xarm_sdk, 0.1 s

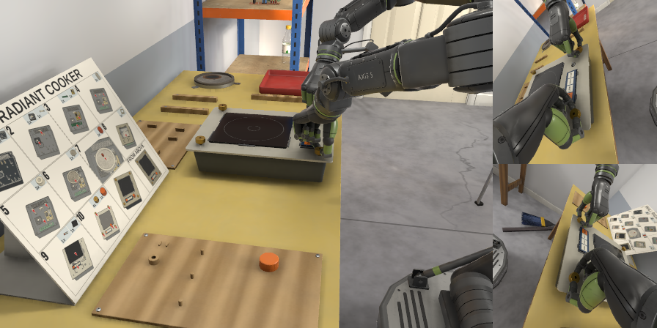R 470 -104 65, 0 0 -100, 25 97 0, 8, tips 18 30 106, 18 62 108, 6 45 64, -10 42 57, -22 41 52. L 471 107 66, 0 2 -100, -44 90 2, 8, tips 18 -31 106, 18 -62 108, 7 -45 65, -10 -42 57, -22 -41 52. Base. Camera 462 985 506, 17 -87 -47, -98 -19 0
right.set_servo_cartesian([470.3, -104.1, 65.0, -179.8, 0.2, 165.2])
right.set_gripper_position(70)
right.move_thumb(17.6, 30.4, 105.9)
right.move_index(18.0, 61.7, 108.4)
right.move_middle(6.4, 44.8, 64.2)
right.move_ring(-9.7, 41.8, 57.5)
right.move_little(-21.9, 41.5, 51.8)
left.set_servo_cartesian([470.8, 107.3, 65.8, 179.0, 0.4, -154.0])
left.set_gripper_position(71)
left.move_thumb(18.0, -30.5, 105.8)
left.move_index(18.1, -62.1, 108.0)
left.move_middle(6.7, -44.9, 64.5)
left.move_ring(-9.9, -42.2, 57.5)
left.move_little(-21.6, -41.1, 52.2)
base.move(0.0, 0.0, 0.0)

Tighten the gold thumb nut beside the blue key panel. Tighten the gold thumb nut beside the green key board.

right.set_servo_cartesian([470.1, -106.2, 64.0, -179.8, 0.1, 151.0])
right.set_gripper_position(34)
right.move_thumb(18.0, 31.3, 104.9)
right.move_index(19.0, 56.7, 105.9)
right.move_middle(6.4, 45.1, 64.8)
right.move_ring(-9.8, 41.2, 58.2)
right.move_little(-21.5, 41.1, 52.4)
left.set_servo_cartesian([471.6, 107.3, 65.8, 178.9, 0.4, -168.9])
left.set_gripper_position(44)
left.move_thumb(17.2, -30.3, 105.1)
left.move_index(19.0, -57.3, 105.3)
left.move_middle(6.8, -45.0, 64.6)
left.move_ring(-10.2, -41.7, 57.8)
left.move_little(-21.2, -41.1, 52.4)
base.move(0.2, 0.0, 0.0)
